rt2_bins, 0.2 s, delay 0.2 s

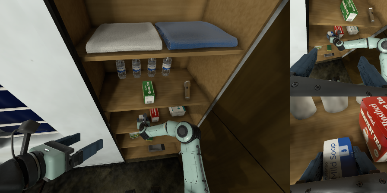R 545 -40 31, 82 1 -57, 1 -100 0, 66. L 200 166 476, 63 -46 -63, -41 -88 24, 94. Camera 37 -8 835, 69 -7 -72, -10 -99 0

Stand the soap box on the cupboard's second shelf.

0 128 128 128 128 128 128 87 128 128 128 128 128 128 0
